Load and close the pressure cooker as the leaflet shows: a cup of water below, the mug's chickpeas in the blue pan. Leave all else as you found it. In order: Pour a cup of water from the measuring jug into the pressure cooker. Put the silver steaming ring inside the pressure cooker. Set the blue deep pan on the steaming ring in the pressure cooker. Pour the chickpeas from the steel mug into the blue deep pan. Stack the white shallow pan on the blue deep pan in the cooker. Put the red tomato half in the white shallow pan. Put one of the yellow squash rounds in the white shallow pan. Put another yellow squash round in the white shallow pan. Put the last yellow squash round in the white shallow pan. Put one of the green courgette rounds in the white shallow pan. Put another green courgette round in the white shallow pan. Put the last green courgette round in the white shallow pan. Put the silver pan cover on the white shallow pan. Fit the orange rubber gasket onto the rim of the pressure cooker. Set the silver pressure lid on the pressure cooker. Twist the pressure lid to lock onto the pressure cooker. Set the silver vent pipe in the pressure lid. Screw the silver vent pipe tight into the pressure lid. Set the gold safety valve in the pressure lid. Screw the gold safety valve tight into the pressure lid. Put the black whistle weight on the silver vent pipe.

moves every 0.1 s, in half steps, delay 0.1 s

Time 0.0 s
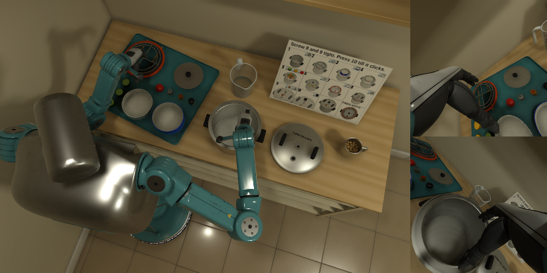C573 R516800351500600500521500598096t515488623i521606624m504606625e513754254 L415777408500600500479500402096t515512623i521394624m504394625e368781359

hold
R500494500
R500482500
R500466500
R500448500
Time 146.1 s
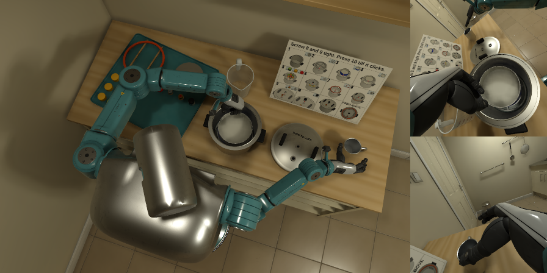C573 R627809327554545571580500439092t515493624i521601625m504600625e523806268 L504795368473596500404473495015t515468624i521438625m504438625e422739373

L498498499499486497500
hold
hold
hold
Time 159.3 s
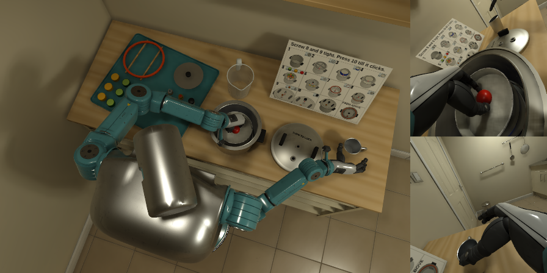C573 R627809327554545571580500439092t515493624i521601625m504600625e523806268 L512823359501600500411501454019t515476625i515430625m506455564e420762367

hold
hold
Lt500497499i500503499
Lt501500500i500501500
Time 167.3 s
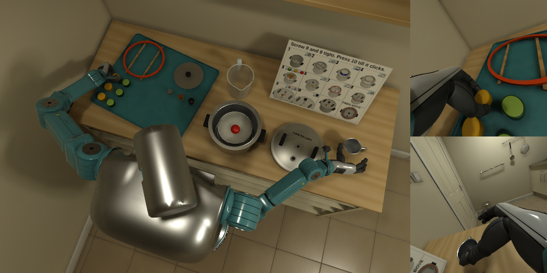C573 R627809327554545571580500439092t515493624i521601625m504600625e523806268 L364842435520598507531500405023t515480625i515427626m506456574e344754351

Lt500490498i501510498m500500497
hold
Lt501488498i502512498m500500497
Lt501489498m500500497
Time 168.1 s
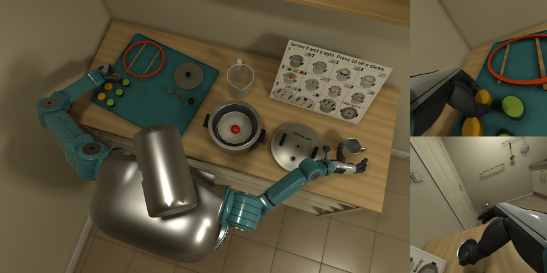C573 R627809327554545571580500439092t515493624i521601625m504600625e523806268 L364842435520598507531500405021t515478624i516429626m506456568e344754351

L500490500
L500476500
L500452500m500500497
L500430500
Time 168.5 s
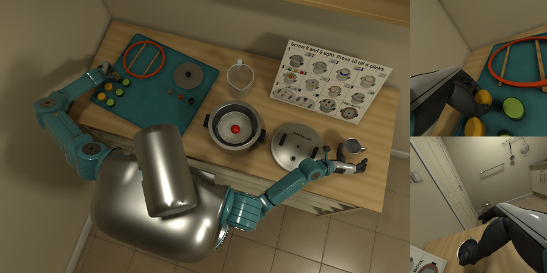C573 R627809327554545571580500439092t515493624i521601625m504600625e523806268 L364838435520598507531500405021t515478624i516429626m506456565e343753350

L499420502
L500424500
L500442500
L500464500
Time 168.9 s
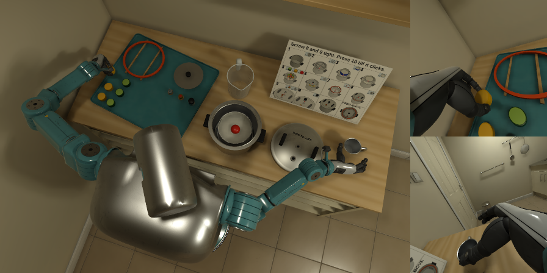C573 R627809327554545571580500439092t515493624i521601625m504600625e523806268 L364821435520598507531500405021t515478624i516429626m506456563e337744347

L500484500
hold
L500500500
Lt502489498i500511498m500499500
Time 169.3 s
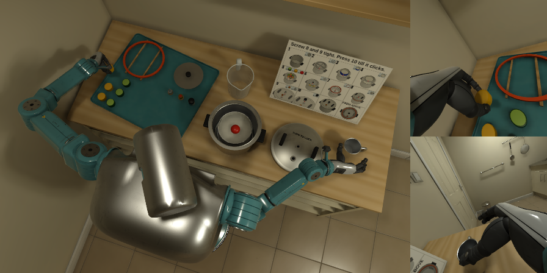C573 R627809327554545571580500439092t515493624i521601625m504600625e523806268 L364819435520598507531500405021t515478624i516429626m506456563e337743346

L503498499
L510494496
L522488489500502500500
L541478480500504500500e493484495
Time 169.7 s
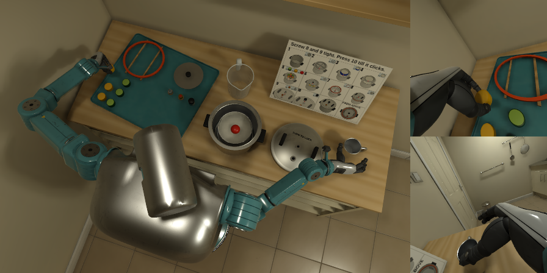C573 R627809327554545571580500439092t515493624i521601625m504600625e523806268 L366818434520598507531500405022t516478625i515429626m506455563e336743346

L561468469500506500500
L579460461500508500500
L587456456498510499500
L592454456498510499500
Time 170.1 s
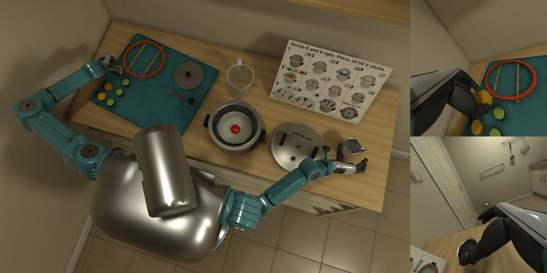C573 R627809327554545571580500439092t515493624i521601625m504600625e523806268 L379811427520598506526500404022t516478625i514429626m506455563e335741345

L595454455500510500500
L597456454500510500500
L595460453498510499500
L595464453498512499500
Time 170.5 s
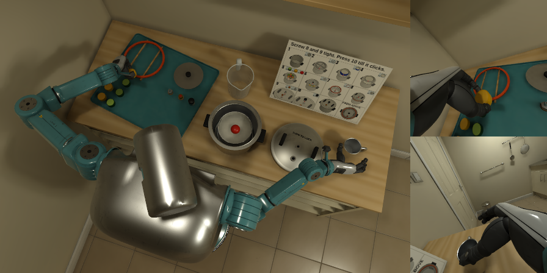C573 R627809327554545571580500439092t515493624i521601625m504600625e523806268 L399802417520598504519500402022t516478625i514429626m506455563e336740347

L597468454500512500500e530502536
L600472453500510500500e538500544
L601476451500510500500e548510546
L601480449498512499500e558516548
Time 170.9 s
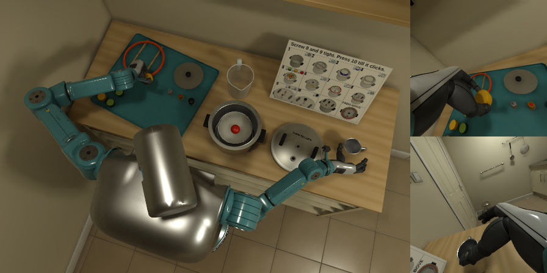C573 R627809327554545571580500439092t515493624i521601625m504600625e523806268 L423795406520598503511500401022t516478625i514429626m506455563e346742357

L601486449498512499500e564514550
L601492451500512500500t500489498e574514550
L602496451500510500500e584518548
L603498450500510500500e592516545
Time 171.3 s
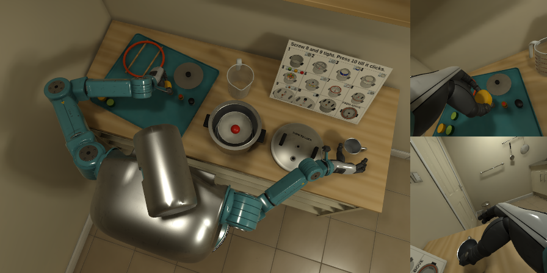C573 R627809327554545571580500439092t515493624i521601625m504600625e523806268 L444792395521598501503500400022t516478625i514429626m506455563e361745367

L601502449498512499500e595516537
L601502451500512500500e600516531
L602504451501512498500e603516523
L603506450501512498500e606516516
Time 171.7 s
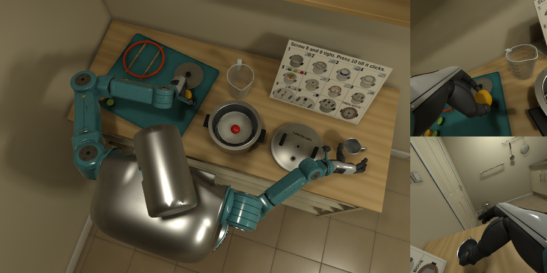C573 R627809327554545571579500439092t515493624i521601625m504600625e523806268 L466793385521598499494500400022t515478625i514429626m506455563e382748374

L601506449500510500500e605514509
L601508449500510500500e606512501
L601508449500512500500e603510493
L601510451498512499500e599510485
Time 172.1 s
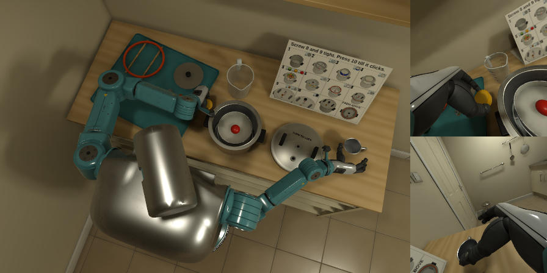C573 R627809327554545571579500439092t515493624i521601625m504600625e523806268 L485794375520598498487500401022t515478625i514429626m506455563e399750375

L601510451499510497500e598508478
L601512449501510498500e597506471
L601510451501512498500e594504465
L592508456501510498500e583502463
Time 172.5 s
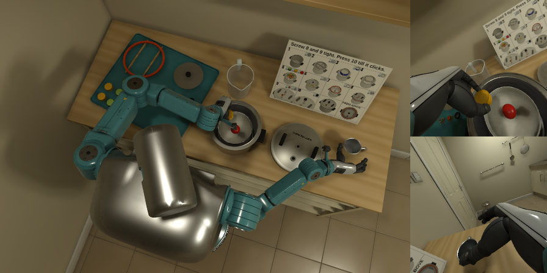C573 R627809327554545571579500439092t515493624i521601625m504600625e523806268 L506797364520598495480500402022t515478625i514429626m506455563e421752370

L576508462500508500500
L555506473500506500500
L533504483501504498500
L516502494501502498500
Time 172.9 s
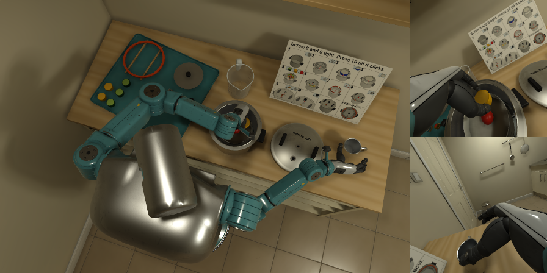C573 R627809327554545571580500439092t515493624i521601625m504600625e523806268 L521798357520598494474500403022t515478625i514429626m506455563e436752363

Lt499489498
hold
hold
Lt501489498i502512497
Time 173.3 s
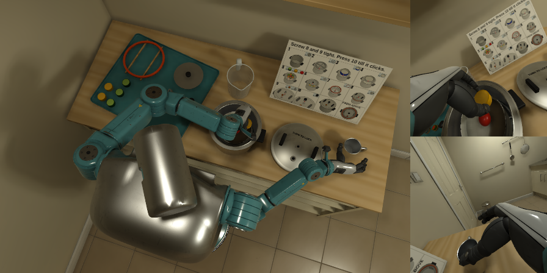C573 R627809327554545571580500439092t515493624i521601625m504600625e523806268 L522798357520598495474500403022t514478624i514429626m506455563e437753362

hold
hold
L498510499
L499522497
